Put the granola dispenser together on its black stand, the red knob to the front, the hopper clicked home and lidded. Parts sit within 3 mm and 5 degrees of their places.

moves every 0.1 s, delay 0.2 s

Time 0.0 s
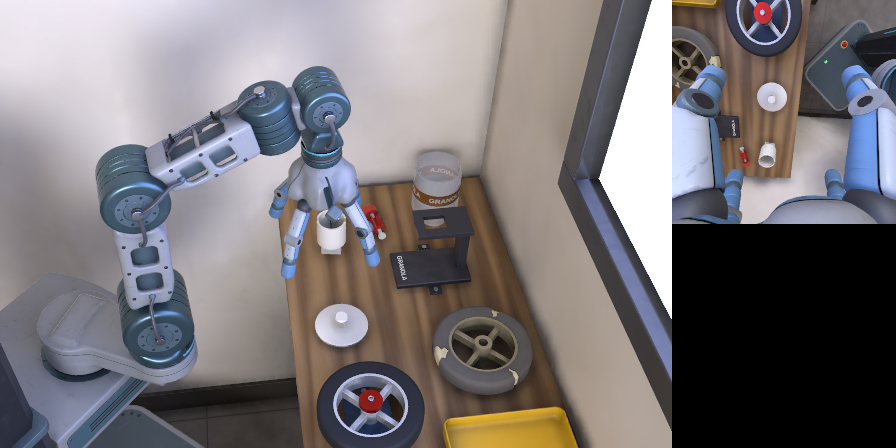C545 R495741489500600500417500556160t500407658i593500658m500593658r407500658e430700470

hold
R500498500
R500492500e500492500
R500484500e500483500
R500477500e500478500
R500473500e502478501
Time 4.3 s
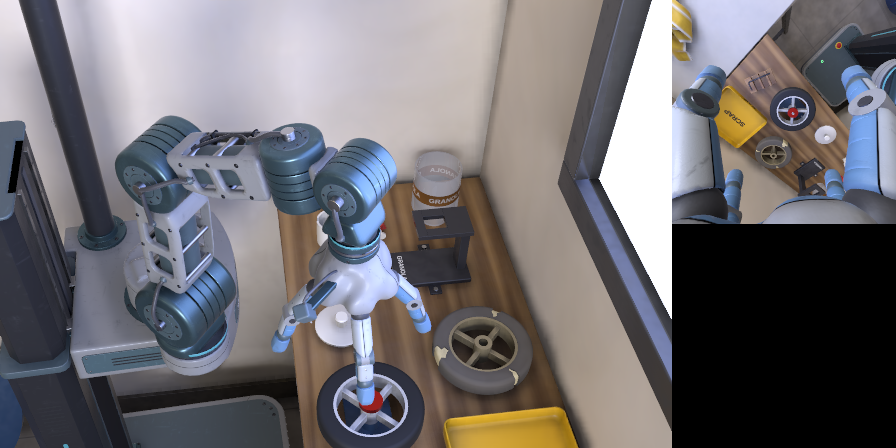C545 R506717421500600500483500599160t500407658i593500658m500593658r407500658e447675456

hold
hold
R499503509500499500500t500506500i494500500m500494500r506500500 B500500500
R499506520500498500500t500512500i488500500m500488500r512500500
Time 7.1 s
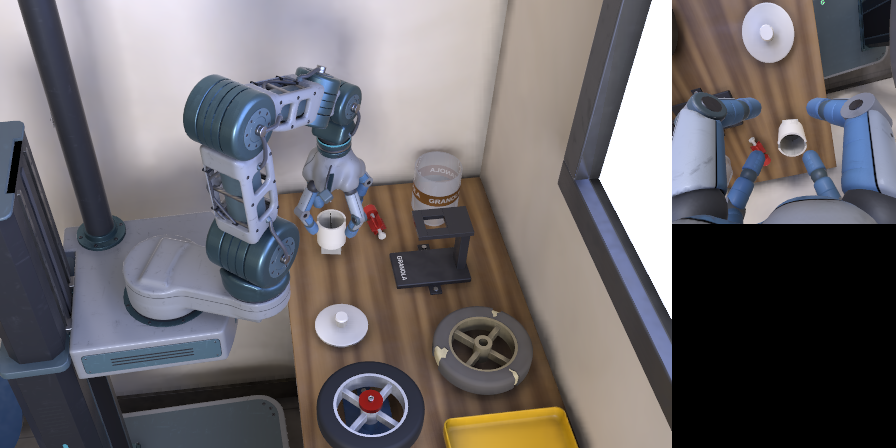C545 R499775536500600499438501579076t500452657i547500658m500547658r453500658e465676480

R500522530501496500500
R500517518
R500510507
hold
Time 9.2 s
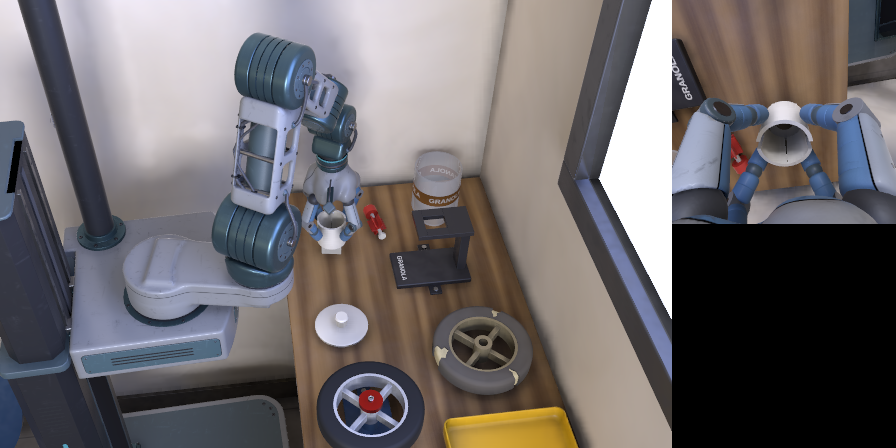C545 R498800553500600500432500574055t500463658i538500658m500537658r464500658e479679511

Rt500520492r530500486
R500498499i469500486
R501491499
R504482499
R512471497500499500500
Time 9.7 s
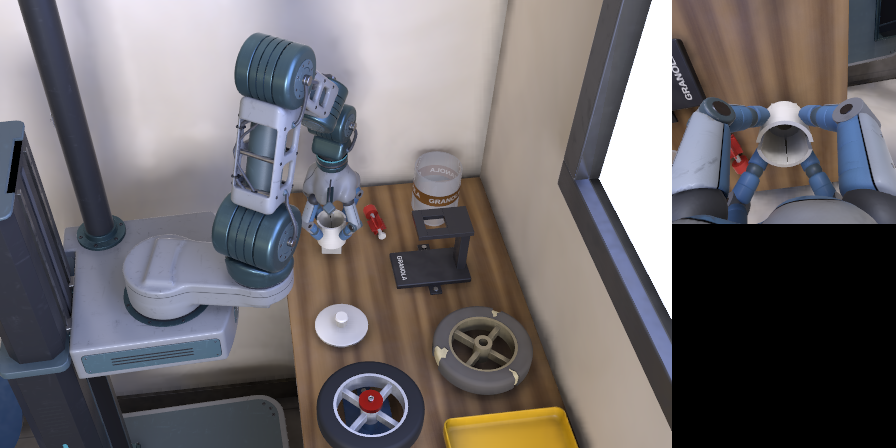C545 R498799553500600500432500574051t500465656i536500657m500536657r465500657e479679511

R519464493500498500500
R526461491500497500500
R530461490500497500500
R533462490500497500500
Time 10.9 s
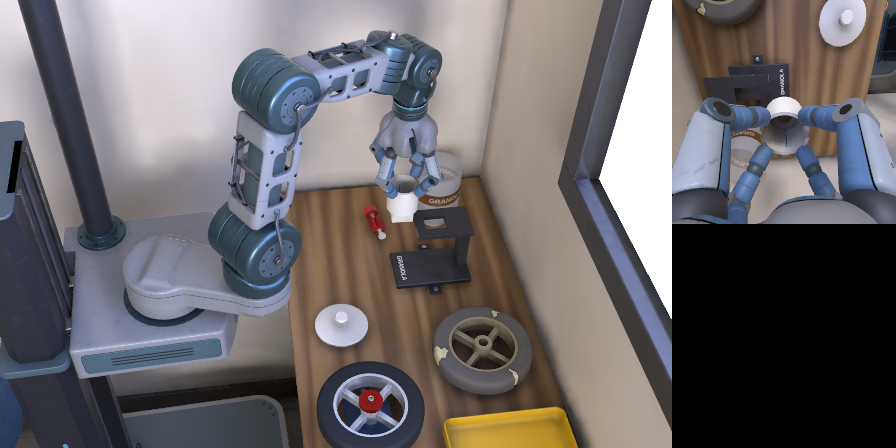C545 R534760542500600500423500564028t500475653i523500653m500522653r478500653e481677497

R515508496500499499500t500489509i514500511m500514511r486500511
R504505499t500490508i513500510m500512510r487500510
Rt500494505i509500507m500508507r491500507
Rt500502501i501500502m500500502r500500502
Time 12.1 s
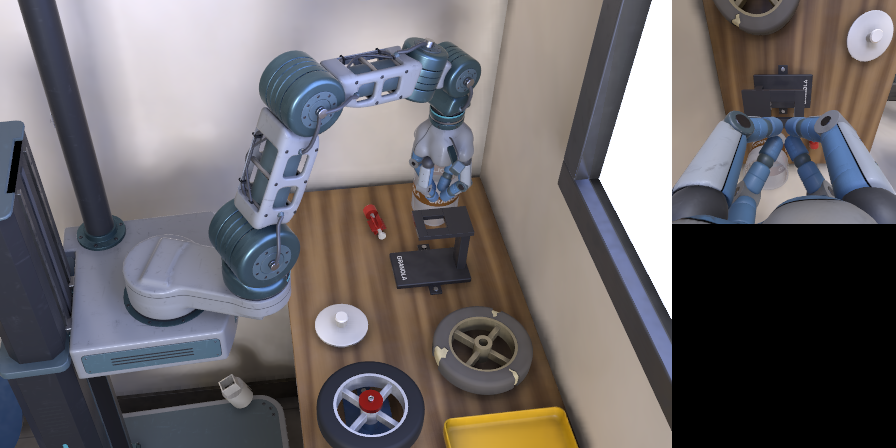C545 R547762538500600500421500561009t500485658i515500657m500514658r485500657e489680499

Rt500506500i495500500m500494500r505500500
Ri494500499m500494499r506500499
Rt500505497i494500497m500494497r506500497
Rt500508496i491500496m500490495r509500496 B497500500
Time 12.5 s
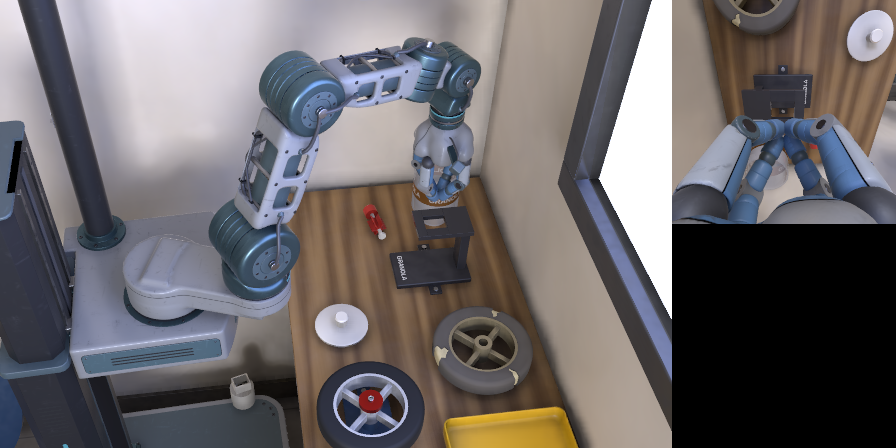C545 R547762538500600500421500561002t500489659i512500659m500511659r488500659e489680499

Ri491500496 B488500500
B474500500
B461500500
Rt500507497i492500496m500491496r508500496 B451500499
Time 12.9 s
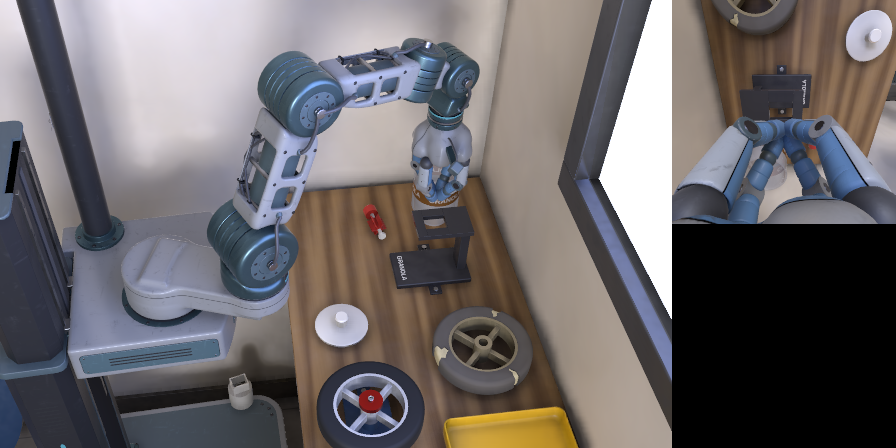C545 R545762538500600500421500561000t500490659i512500659m500510659r488500659e486680499

B444500499
B442500499
Rt500506497m500492496 B444500500
Ri493500496r507500496 B449500500
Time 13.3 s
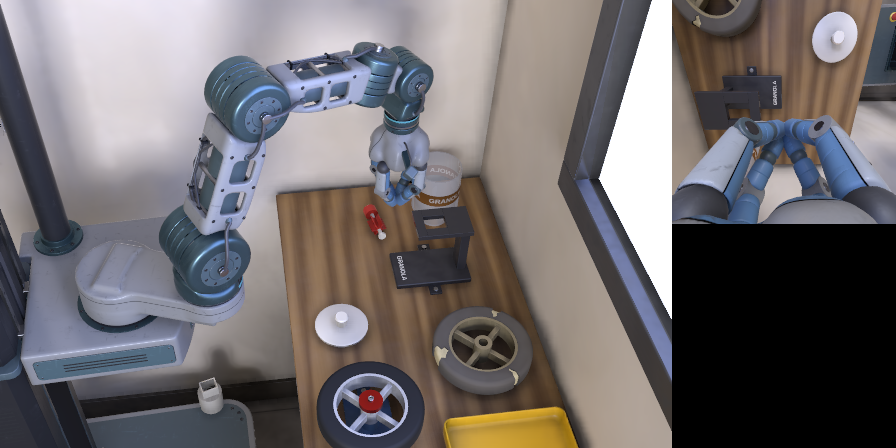C545 R524762534500600500421500561000t500491659i512500659m500510659r488500659e466680495

B458500500
Rt500506496 B470500500
B484500500
hold
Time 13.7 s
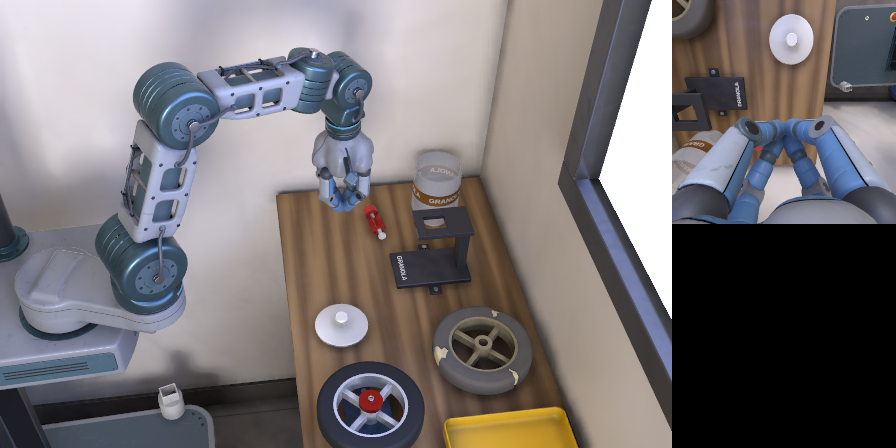C545 R501762530500600500421500561000t500491659i512500659m500510659r488500659e443680491

hold
Rt500505497
hold
Rr506500496
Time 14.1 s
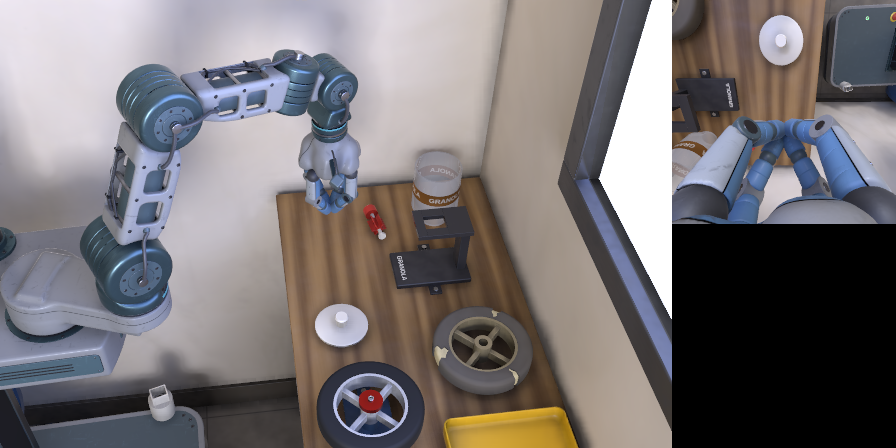C545 R498762530500600500421500561000t500490659i512500659m500510659r488500659e439680490

hold
Ri494500496
Rm500493496
hold
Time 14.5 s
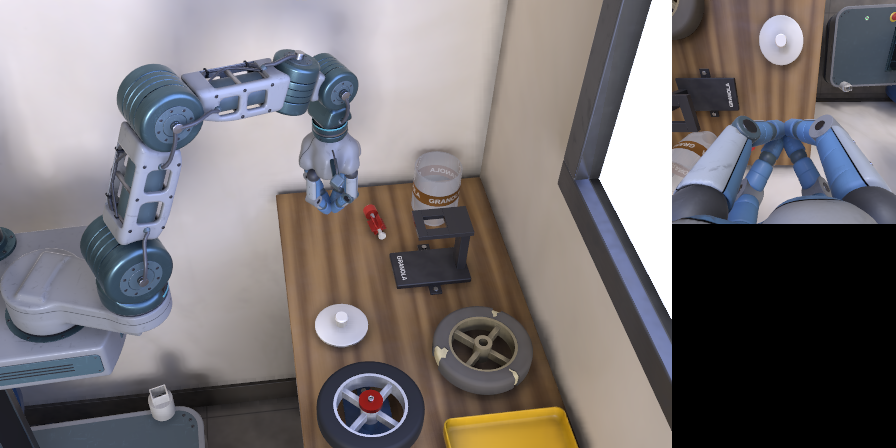C545 R498762530500600500421500561000t500490658i512500659m500510659r488500658e439680491

hold
Rt500500499i501500500m500498498r499500500
Rt500482506i527500508m500520506r473500508
Rt500449508i568500505m500549508r432500505
Rt500432503i592500489m500568503r408500489
Rt500440493i578500478m500562495r422500478
Rt500463491i547500477m500538492r453500478
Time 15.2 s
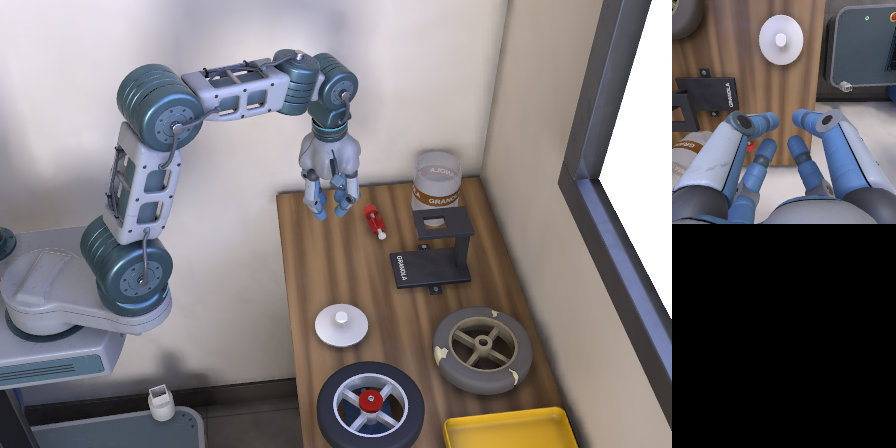C545 R498762530500600500421500561042t500468665i539500666m500529665r461500666e439680491

Ri520500487m500522492r479500486
Rt500495498i513500489r488500491
Ri509500493r492500493
R496500502t500512499m500490499
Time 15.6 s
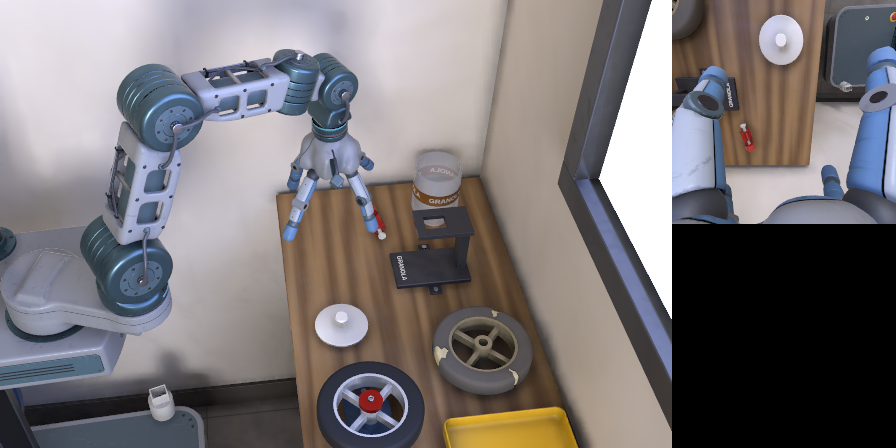C545 R498762530500600500421500561160t500406658i616500645m500589660r384500645e439680491

R490500505t500513500i502500498m500488500
R481500509500501500500t500510499m500489499
R473500513500502500500t500511499m500489499
R464501516500503500500t500511500m500489500
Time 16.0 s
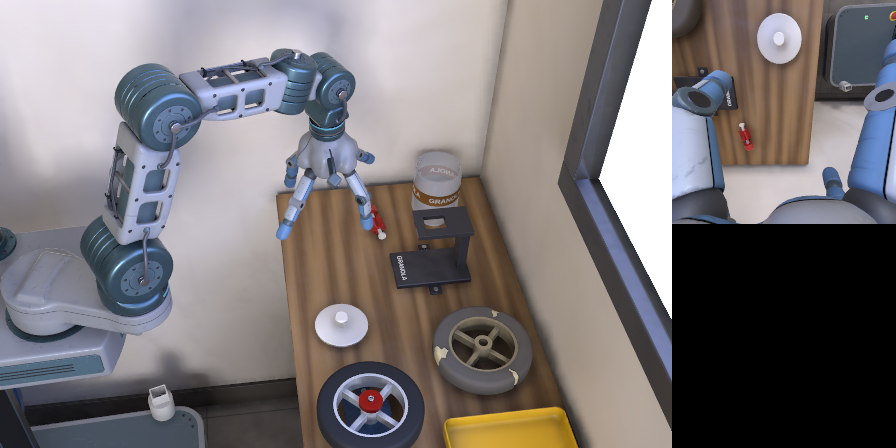C545 R496762531500600500421500561150t500416658i624500638m500585658r376500638e438680490

R457502519500504500500t500512500m500488500
R452503521500504500500t500512500m500488500
R449504521500505501500t500512500m500488500
R449505520500506501500t500512500m500488500
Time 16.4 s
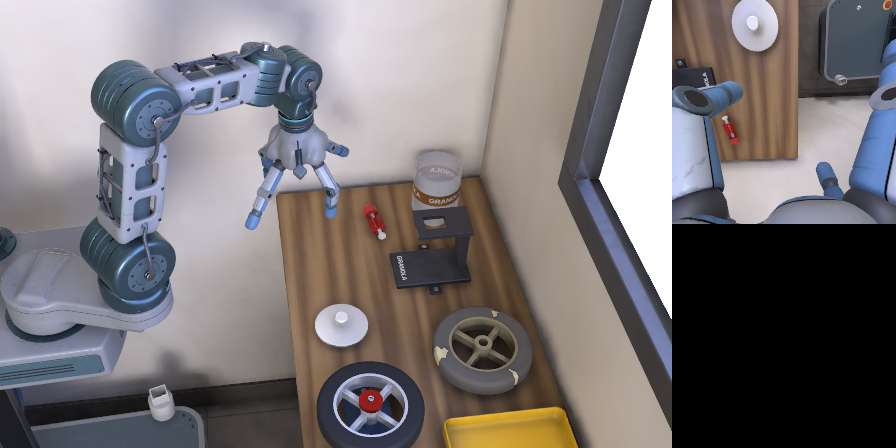C545 R481762537501600500424500565124t500430658i624500638m500572657r376500638e431677489

R449506518500506501500t500512500m500488500
R450511516500507501500t500512500m500488500
R452519514500507501500t500512500m500488500
R455527512500508501500t500512500m500488500
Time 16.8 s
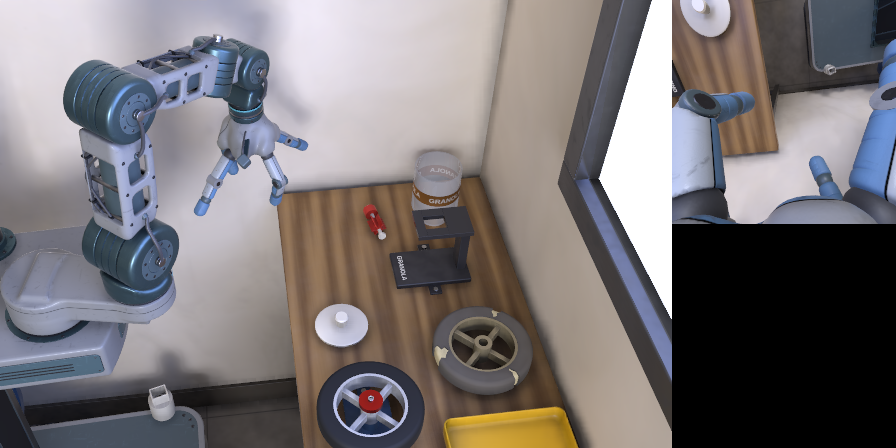C545 R460765546501600500430501571094t500445658i624500638m500558657r376500638e423676488

R459532511500508501500t500512500m500488500
R464538508500508501500t500505500m500488500
R471544506500508501500t500504500m500495500
R480549504501508501500t500501500e507506531
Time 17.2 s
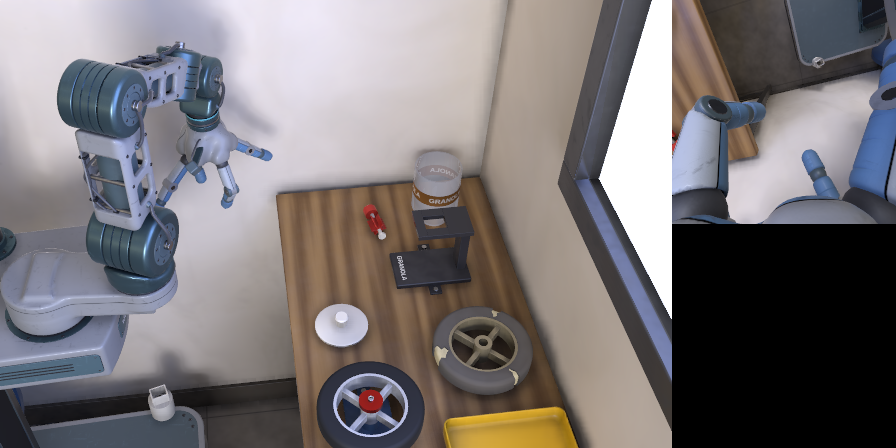C545 R440775551501600500438501579064t500461658i624500638m500544658r376500638e421675491

R488552502501507501500t500507498i498500502m500493498r501500501e509511536
R500500499500500500500t500501500i500500501m500499500r500500499
Rt500506498i498500502m500490497r501500501
Rt500510496i494500505m500483494r506500505
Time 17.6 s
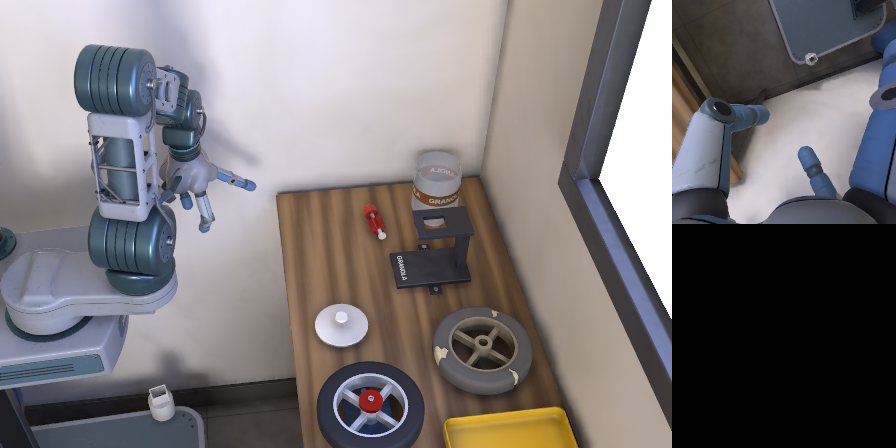C545 R431796553500600499448501585052t500465657i624500638m500537657r376500638e423678505

R502500500t500513495i493500506m500478491
Ri493500505r507500505
Rt500490504i499500500m500513505r501500501
Rt500485505i507500494m500520508r493500494
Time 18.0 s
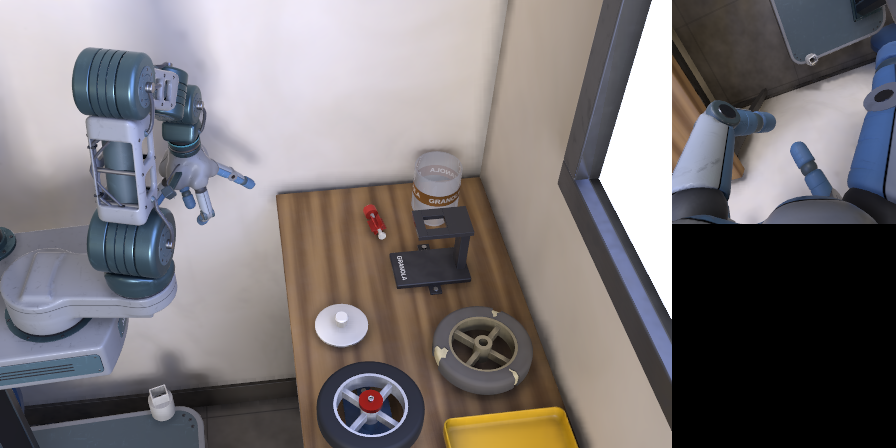C545 R432790553501600499446501584025t500476653i619500643m500520652r381500642e423677500

Rt500488504i507500495r493500494
hold
R501504500500498500500i502500498
R502511501501495500500
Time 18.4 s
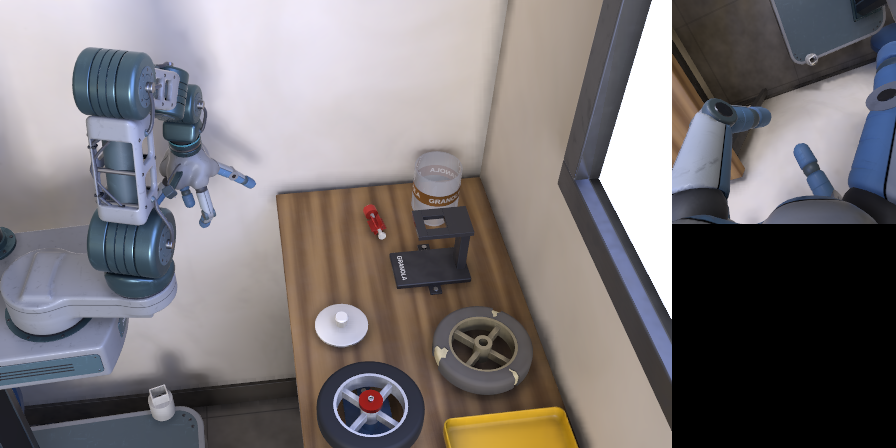C545 R432790553500600499446501584047t500466657i622500640m500532657r378500640e423677500

R502524502501491501500
R502537502500488501500
R501546502500488500500
R500549501499490500500
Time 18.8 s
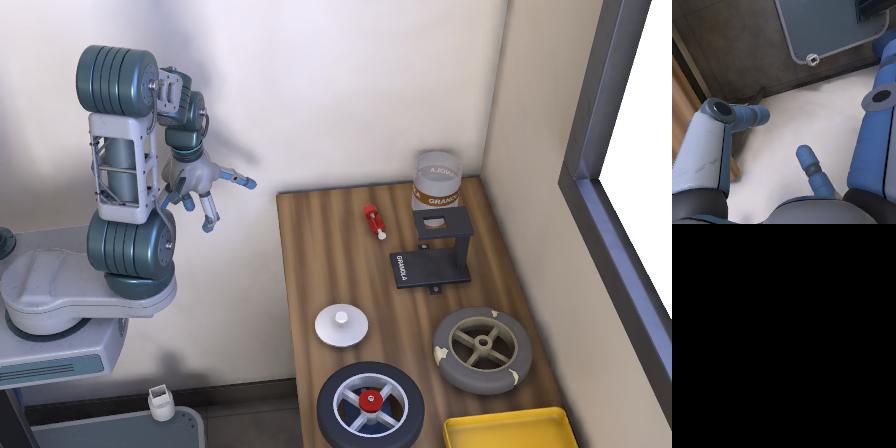C545 R432795553500600500440500580051t500465657i624500639m500535657r376500638e424678504

R497550500499495501500
R494550500499501502500
R491549499498506503500
R488548498497509504500
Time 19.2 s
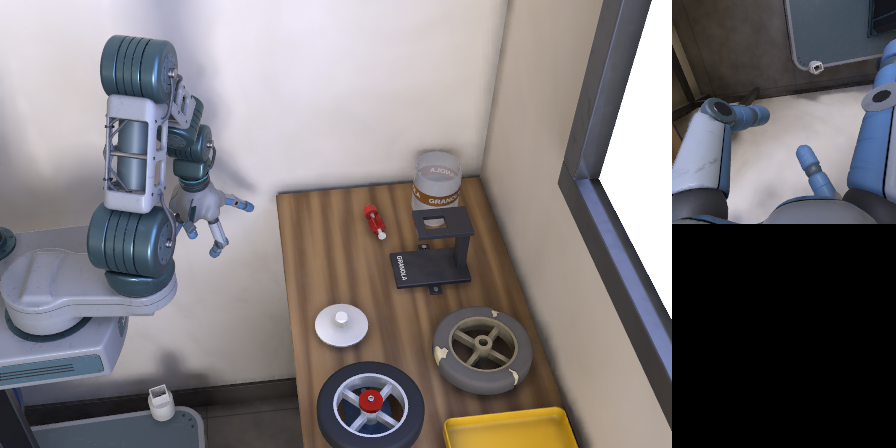C545 R432816554499600498429500571051t500465657i624500638m500535657r376500638e427686523

R485547497497510504500
R482546497497511505500
R480545497496510506500
R478544496496509506500
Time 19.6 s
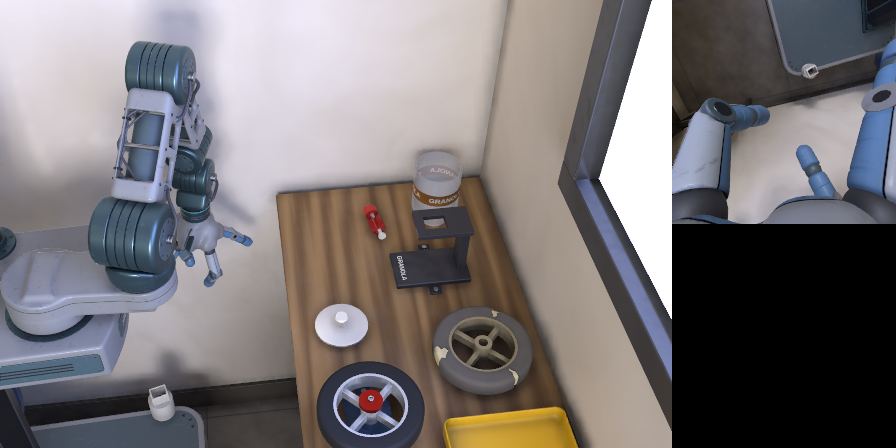C545 R427837553493600494438500578051t500465657i624500638m500535657r376500638e430702541

R477543496497508506500
R476543496497507506500
R475543495497505506500
R475542494498505506500
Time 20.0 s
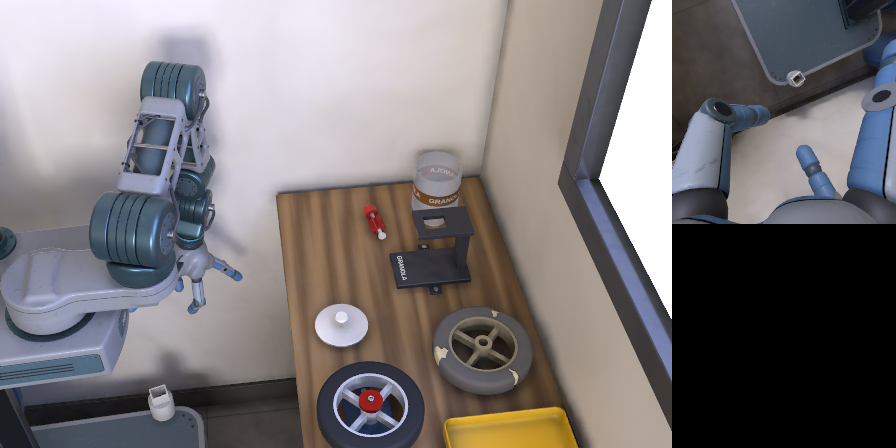C545 R418857551483598490449500586051t500465657i624500638m500535657r376500638e430721554

R474541493498504506500
R473540493498503505500
R475534494499502504500
R481526495500502503500
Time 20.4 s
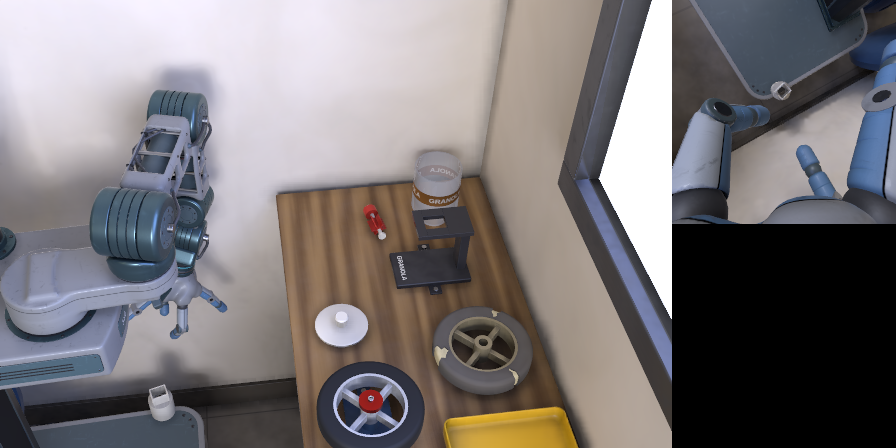C545 R406875549474596487456500590051t500465657i624500638m500535657r376500638e428741561

R489515496500501502500
R496506499
hold
R500499500
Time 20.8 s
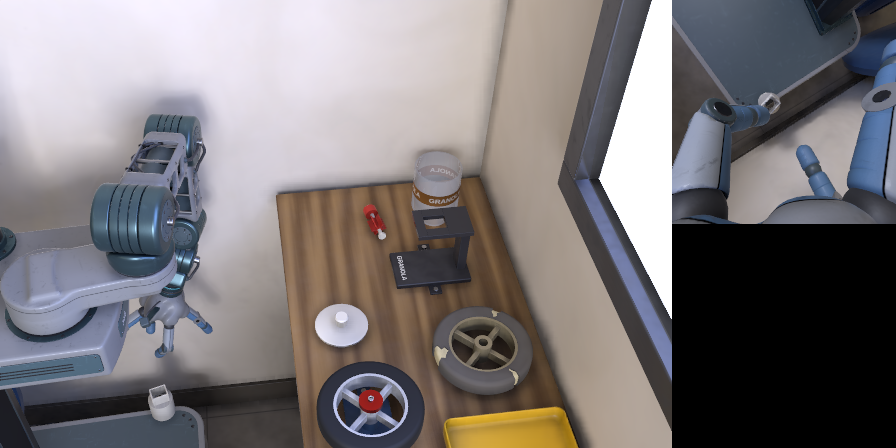C545 R398887546469594486458500591051t500465657i624500638m500535657r376500638e424754562

hold
R500502500
R500507500e500508501
R500513499e500513502
R500519499e500519501
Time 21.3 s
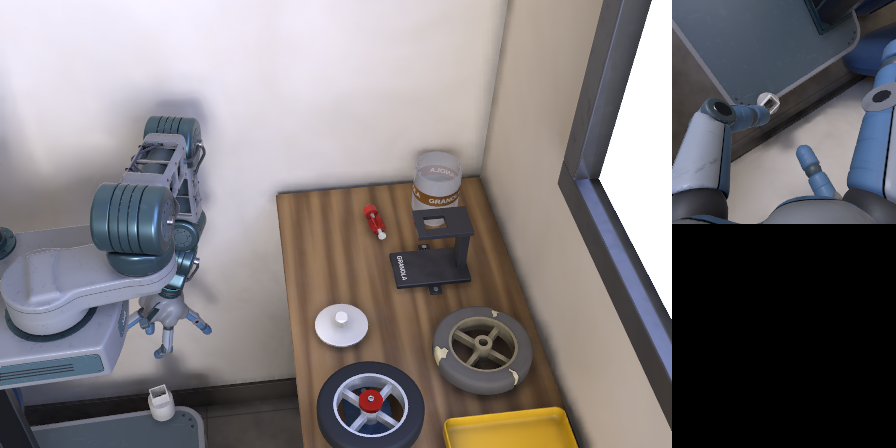C545 R398887547469594486458500591051t500465657i624500638m500535657r376500638e424755562

R500524500e500524499
R500528500e501529499
R500522500e500523501
R500519500e500519500
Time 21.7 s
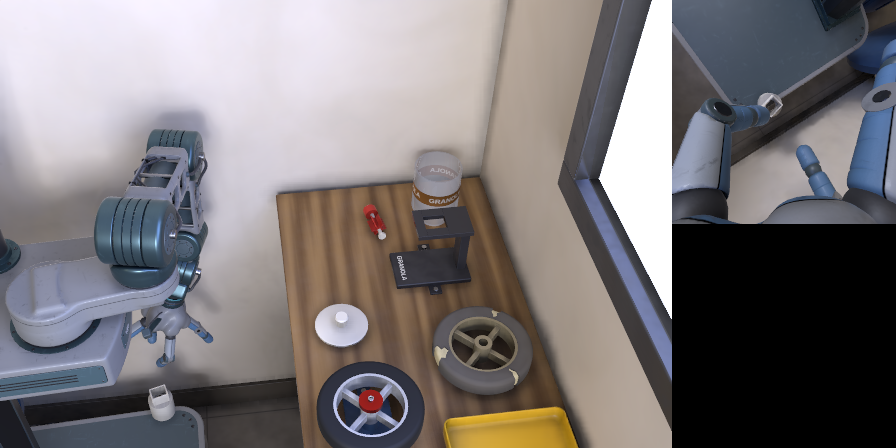C545 R398897546469594486458500591051t500465657i624500638m500535657r376500638e424763563

R500516500e500517500
R500513500e500514500
R500511500e500512500
R500512500e500513500
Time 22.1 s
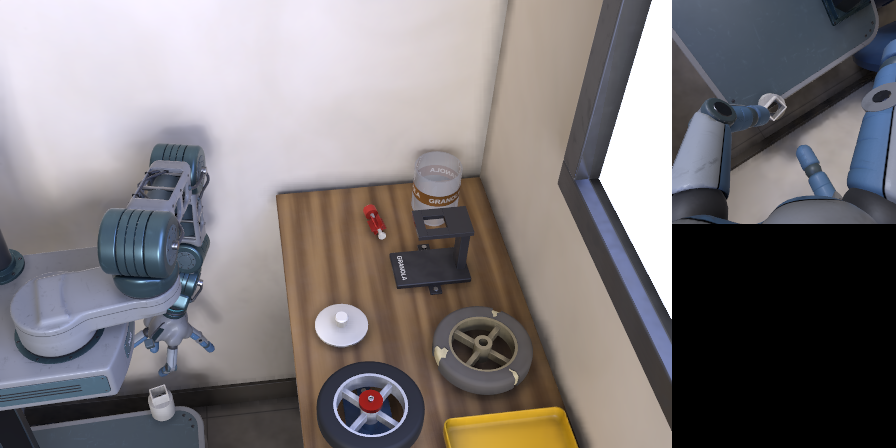C545 R398905546469594486458500591051t500465657i624500638m500535657r376500638e424772563

R500512500e500512500
R500509500e500510500
R500507500e500508500
R500507500
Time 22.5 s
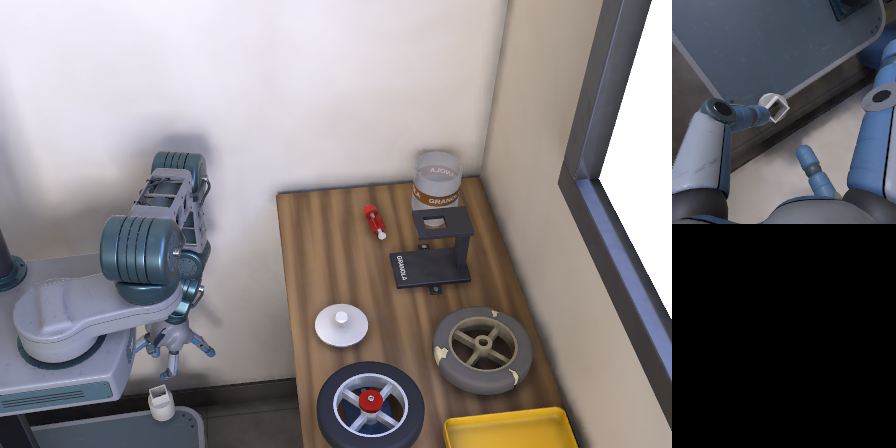C545 R398910546469594486458500591051t500465657i624500638m500535657r376500638e424777563

hold
hold
hold
Re500501500
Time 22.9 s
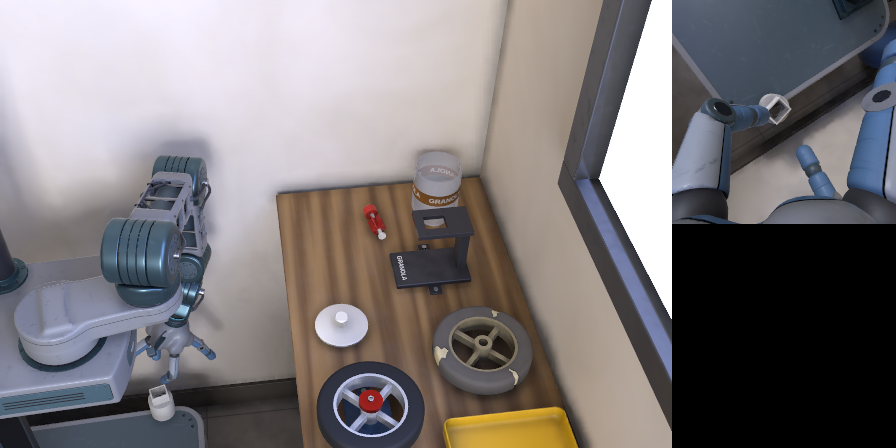C545 R398912546469594486458500591051t500465657i624500638m500535657r376500638e424779563

Re500501500
R500501500e500502500
R500504500e500505500
R500507500e500508500
R500509499e500510500
R500511499e500512500
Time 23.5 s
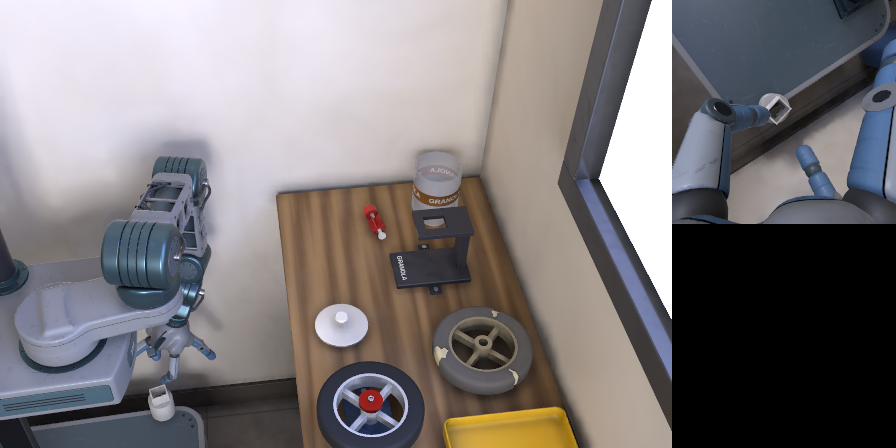C545 R398913547469594486458500591051t500465657i624500638m500535657r376500638e424780563

R500515500e500516499
R500519501e500519499
R500519500e500519501
R500515500e500516502
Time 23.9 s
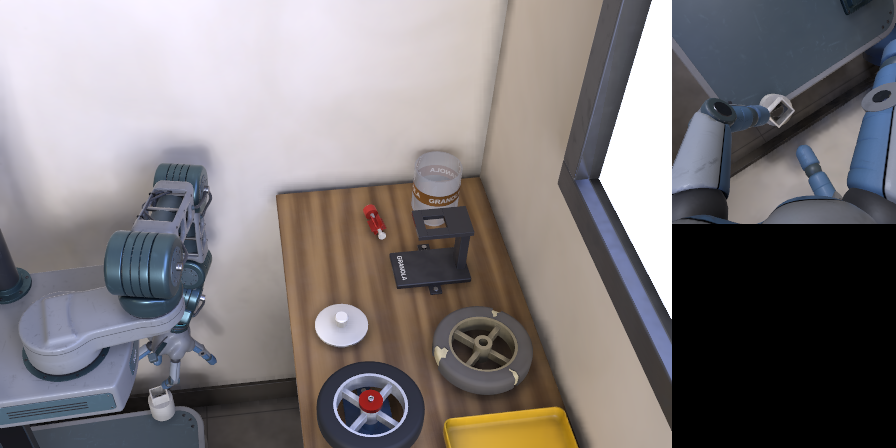C545 R398918546469594486458500591051t500465657i624500638m500535657r376500638e424785563

R500509500e500510501
hold
R500500500
hold
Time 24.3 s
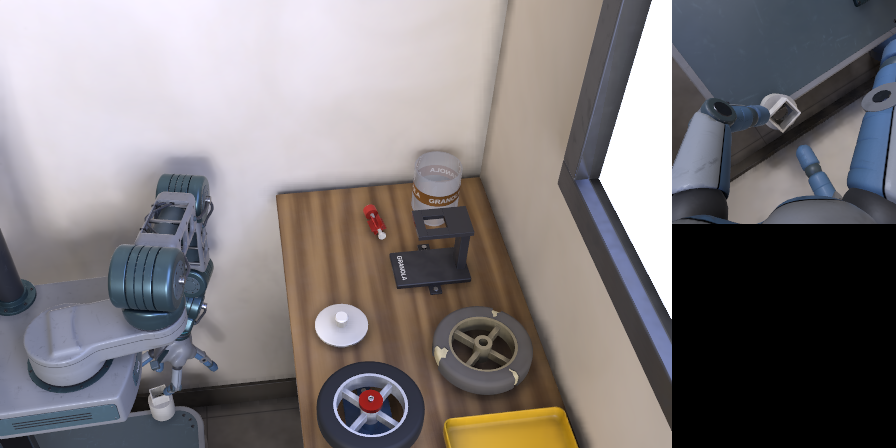C545 R398924546469594486458500591051t500465657i624500638m500535657r376500638e424792563

hold
R499506498499501500500
R497511496
R495516495500501501500
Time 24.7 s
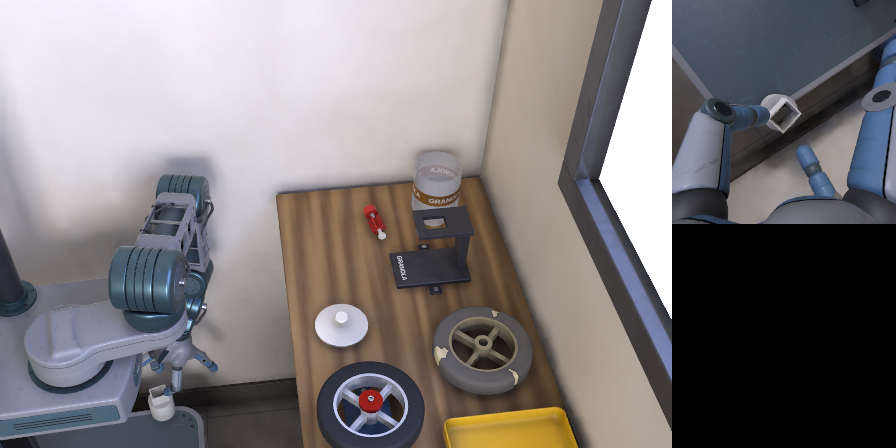C545 R398924546469594486458500591051t500465657i624500638m500535657r376500638e424792563

R494519496
R494519496
R495517497
R496513498
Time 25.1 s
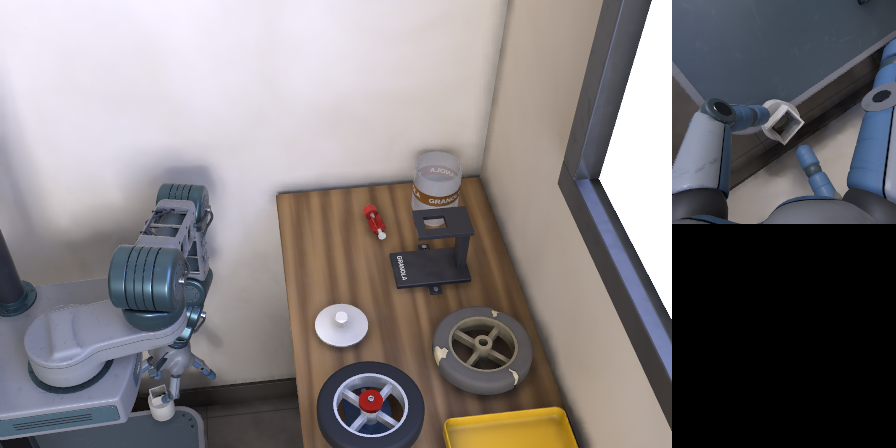C545 R396931545468594486459500591051t500465657i624500638m500535657r376500638e423799562

R497509499
hold
hold
hold
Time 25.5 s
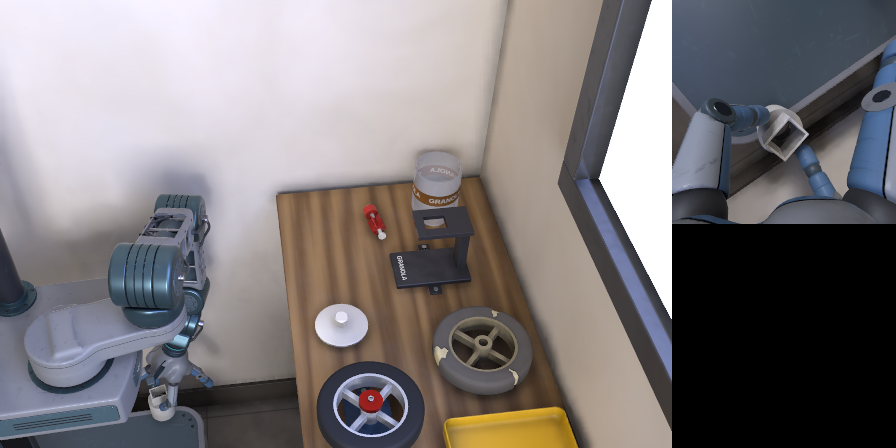C545 R394936544468594486459500591051t500465657i624500638m500535657r376500638e421805562

Rt500505500m500496500
hold
Rt500505500m500495500
Rt500505500m500496500
Rt500505500m500496500
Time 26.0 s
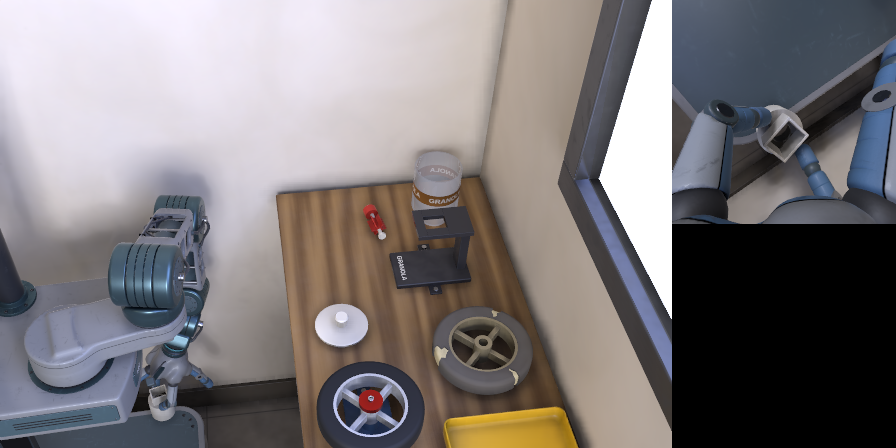C545 R394937544468594486459500591045t500468657i624500638m500532657r376500638e421805562

Rt500505500m500496500
Rt500505500m500496500
Rt500505500m500496500
Rt500500499m500496500
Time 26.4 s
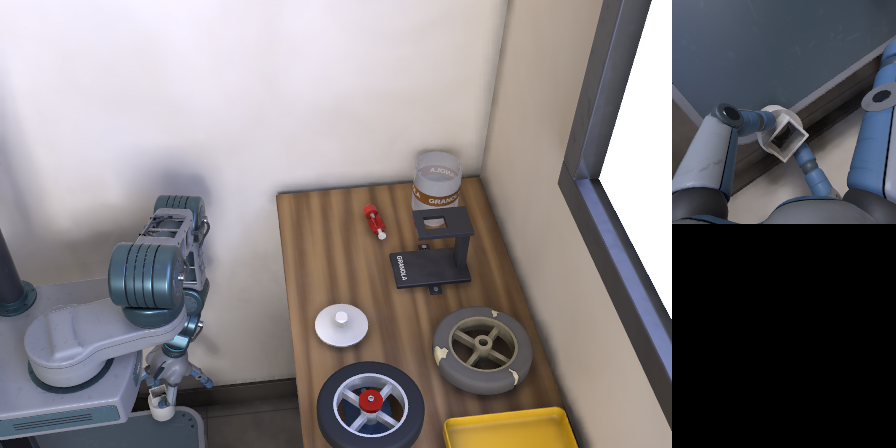C545 R394937544468594486459500591034t500474657i624500638m500527657r376500638e421805562

R500501500t500503499m500497499
Rt500508496i498500502m500488494r503500503
Rt500512495i494500505m500485493r506500505
Rt500507497i493500506m500491496r507500506
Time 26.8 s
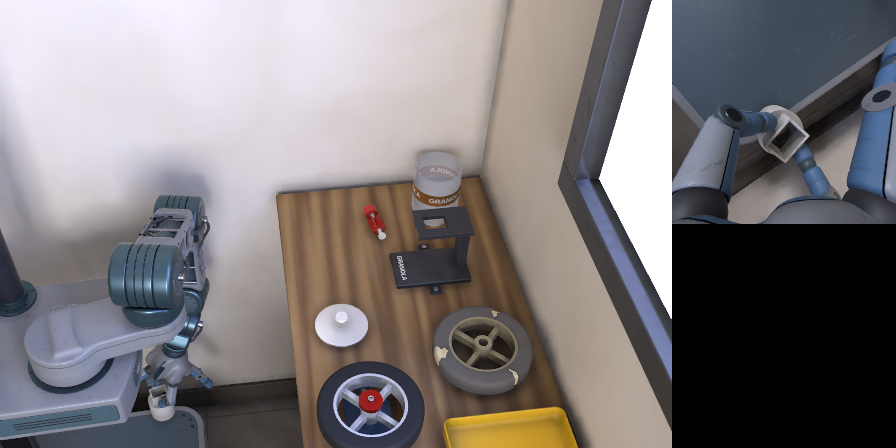C545 R394937543468594486459500591029t500477657i624500639m500524657r376500638e421805562

Ri493500506r507500505
Ri493500505r507500505
Ri493500505r507500505
Ri493500505r507500505
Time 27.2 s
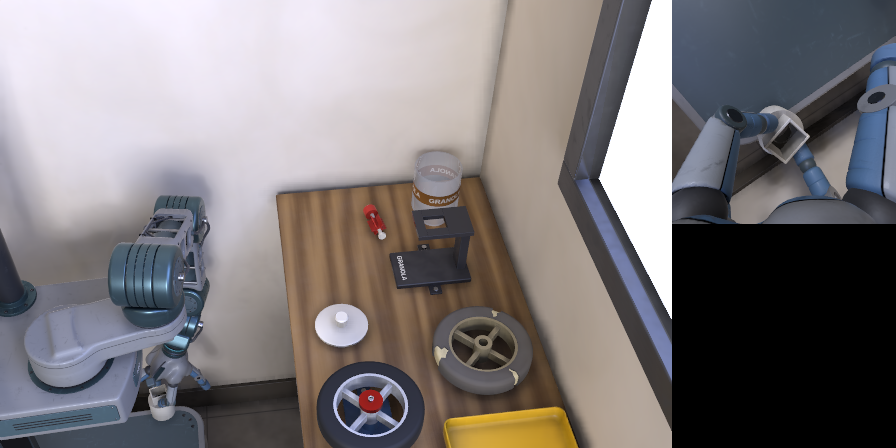C545 R394937544468594486459500591027t500478657i616500645m500524657r384500645e421805561

Ri493500505r507500505
Ri493500504r507500504
Ri497500502r507500504
Rt500506498i499500501r508500504
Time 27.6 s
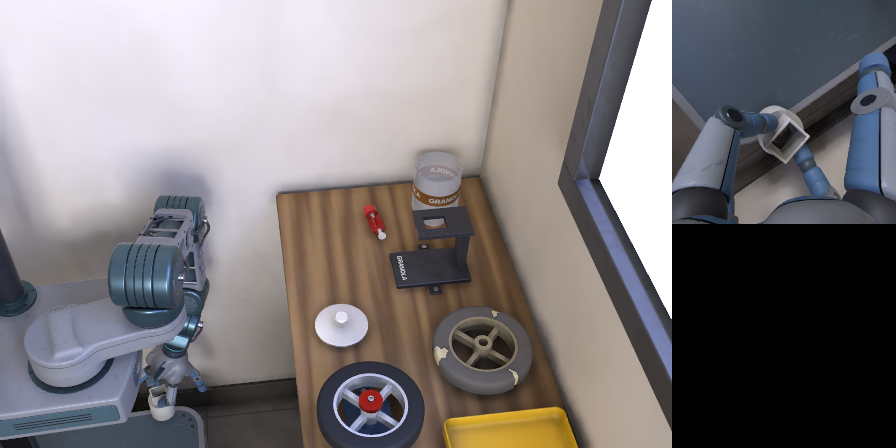C545 R394937544468594486459500591027t500478657i608500651m500524657r392500651e421805561

Ri498500501r507500504
Ri500500499
Rt500507497i501500499m500489495
Ri498500501
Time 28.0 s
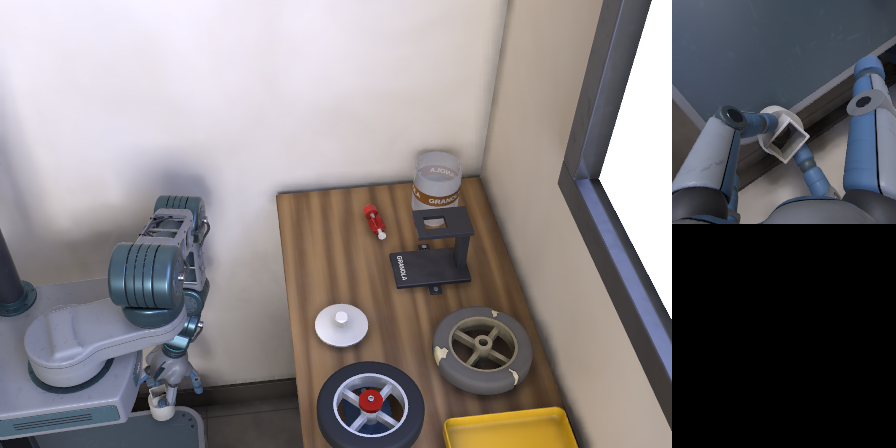C545 R394937544468594486459500591027t500478657i604500653m500524657r401500655e421805561

Ri495500503
hold
hold
R500498500
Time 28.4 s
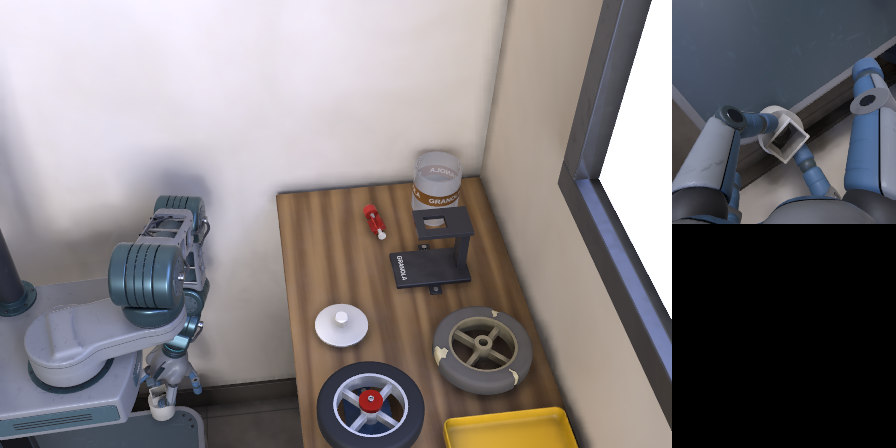C545 R394937544468594486459500591027t500478657i602500654m500524657r402500656e421805561

R500494500
R500487500
R500489500
hold
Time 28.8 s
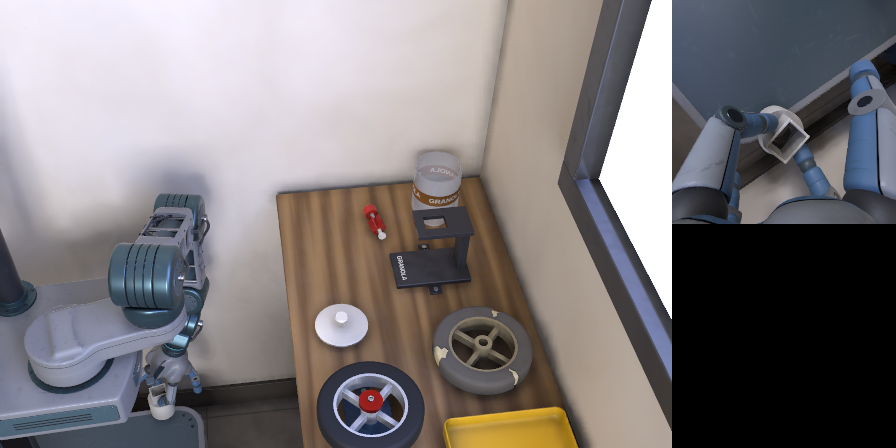C545 R394935544468594486459500591027t500478657i600500655m500524657r402500656e421804562

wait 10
R500499500
hold
hold
hold
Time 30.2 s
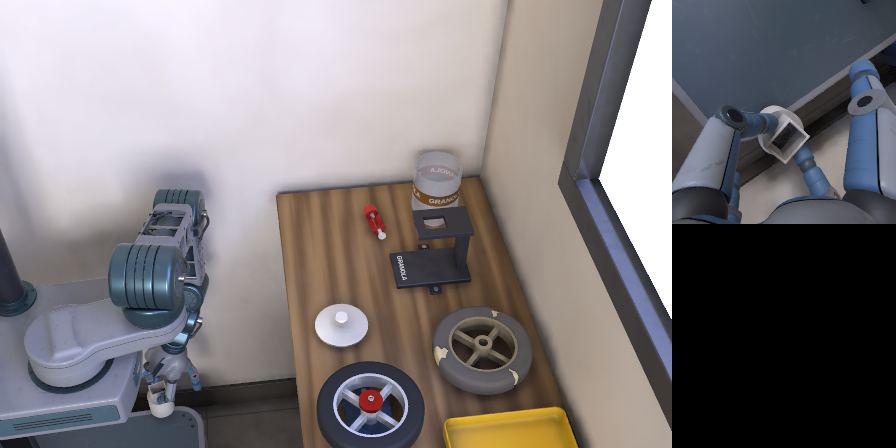C545 R394933544468594486459500591027t500478657i600500655m500524657r402500656e421801562

R500498500
R500492500e500492500
R500486500e500486500
R500480500e500480500
R500475500e500475501
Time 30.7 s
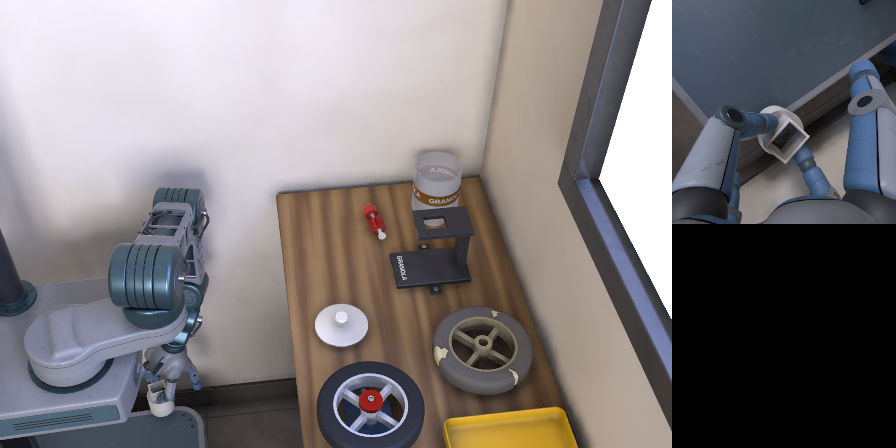C545 R394931544468594486459500591027t500478657i600500655m500524657r402500656e421800563

R500475501t500508496m500487494e500475501
R500478500t500509496m500486493e500478500
R500480499t500511495m500483492e500480500
R500481500m500482491e500481500
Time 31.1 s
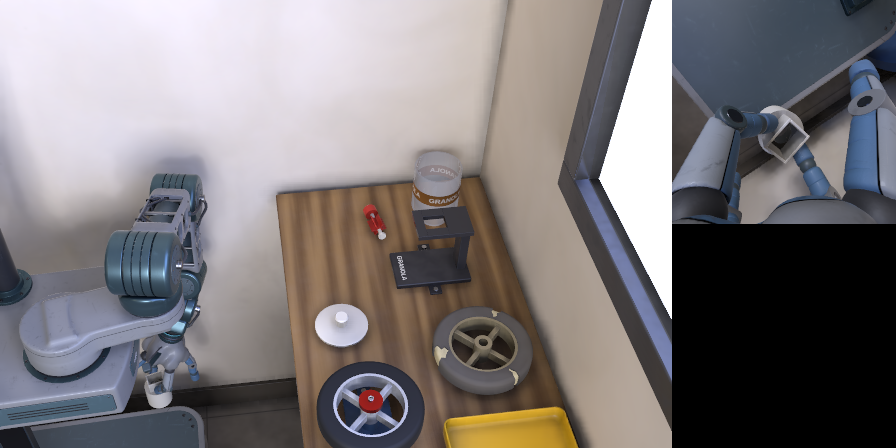C545 R394922544468594486459500591027t500478657i600500655m500524657r402500656e421790563

R500483500e501483500
R500482500t500513494m500479490e500482500
R500481500t500514494m500478489e500481500
R500482500t500515493m500477488e500482500
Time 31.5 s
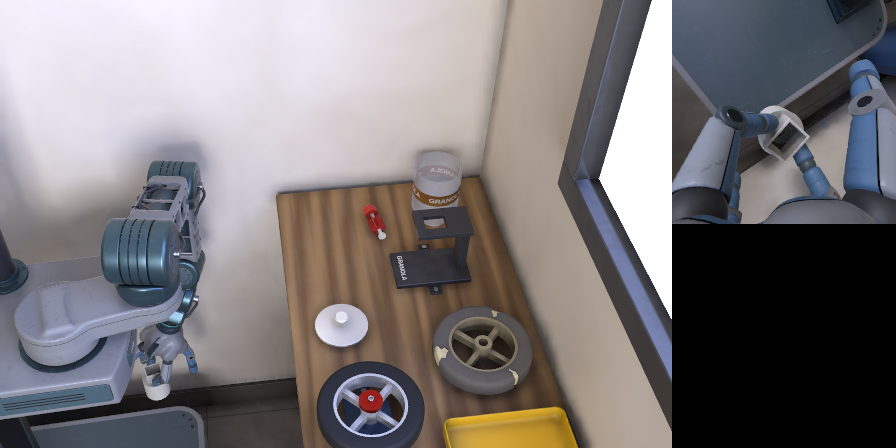C545 R394913544468594486459500591026t500478657i600500655m500524657r402500656e421782563

R500483500m500476487e500483500
R500483500t500516492m500475486e500483500
R500483500e500483500
R500484500e500484500
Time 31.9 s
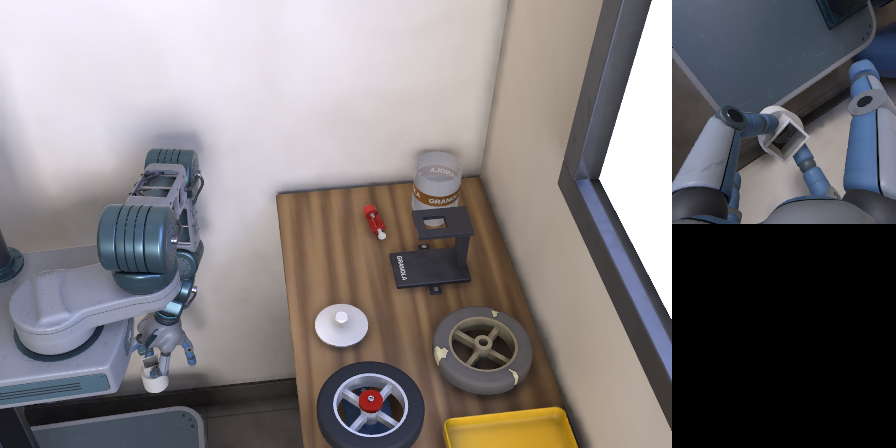C545 R394906544468594486459500591026t500478657i600500655m500523657r402500656e421774563

R500485500e501485499
R500485500e500485499
R500487500e500487499
R500492500e500492500
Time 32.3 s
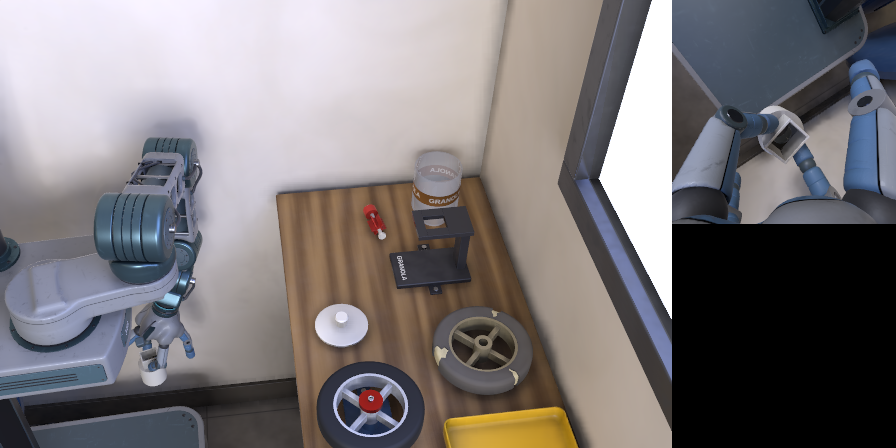C545 R394899544468594486459500591026t500479657i600500655m500523656r402500656e421767563

R500497500
hold
hold
hold
